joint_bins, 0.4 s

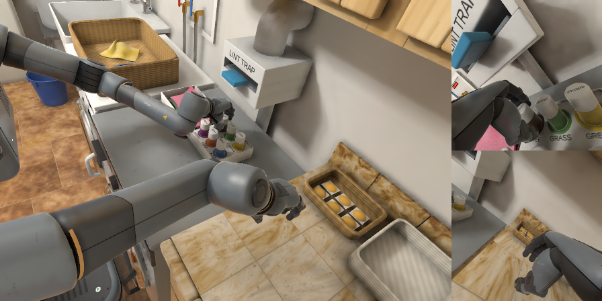R joints 34 112 -47 115 81 -30 34, 570 -460 172, 14 1 -99, 99 0 14, 44, tips 17 16 124, 26 77 125, 6 77 124, -15 77 121. L joints 63 7 -63 61 2 -86 92, 715 -39 72, 31 14 -94, -84 -41 -35, 42, tips 17 -18 124, 26 -76 125, 6 -76 124, -15 -73 121. Torso joints 632. Base. Camera 254 -660 668, 45 57 -69, 85 -52 13

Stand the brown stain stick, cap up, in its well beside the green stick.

128 128 128 128 128 128 128 116 128 128 128 128 128 128 128 128 128 128 128 128 129 129 130 131 128 126 126 118 128 128 128 128 128 128 128 128 128 128 128 128 128 128 128 128
